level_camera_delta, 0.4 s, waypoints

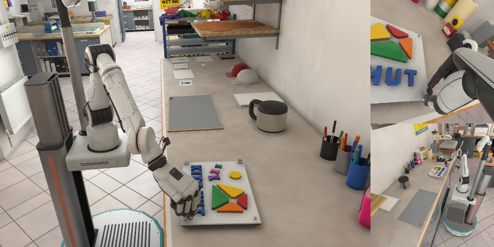R -25 703 776, 1 100 -1, 87 -1 -50, 7, tips 22 45 176, 22 84 179, 9 63 93, -14 59 83, -31 58 75. Base. Camera 764, -2 43 90, 100 4 0

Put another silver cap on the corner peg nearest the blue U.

R501503501500500500493t501507498i501493498m500500500r500500500l500500500
